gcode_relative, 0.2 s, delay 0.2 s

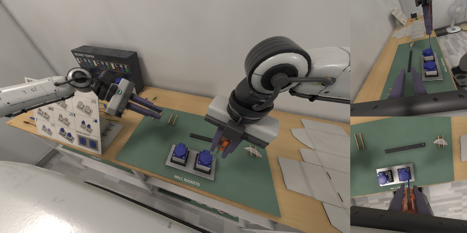R 344 -52 214, 1 1 -100, -30 -95 -1, 25. L 430 188 215, 26 -79 -55, -96 -19 -19, 20. Base. Camera 144 25 545, 64 21 -74, 31 -95 0

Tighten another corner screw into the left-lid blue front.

T1 G91 G1 X1.2 Y0.9 Z4.8 A-0.1 B0.4 C5.7 S0.0
